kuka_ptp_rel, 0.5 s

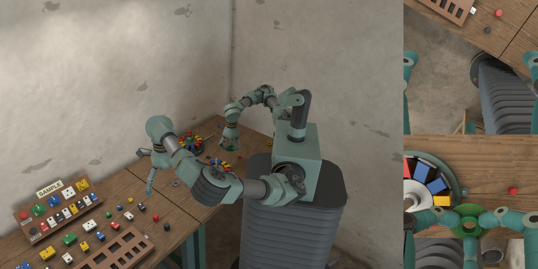R joints 87 75 -89 137 -127 108 -3, 327 -330 132, 0 0 -100, -86 -51 0, 27, tips 0 -23 132, 18 9 132, -19 10 132. L joints 127 42 -105 88 -107 126 -58, 490 261 381, 0 0 -100, 50 -86 0, 142, tips 0 82 147, 71 -41 147, -71 -41 147. Torso joints 377. Base. Camera 144 1078 1159, 20 -81 -55, -97 -23 -2

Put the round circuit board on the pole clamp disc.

R: PTP_REL {A1 1.32, A2 -14.62, A3 0.60, A4 -6.33, A5 0.61, A6 1.58, A7 7.50}
R: GRIP(12.4)
L: PTP_REL {A1 0.08, A2 0.09, A3 0.08, A4 0.29, A5 0.01, A6 0.02, A7 0.21}
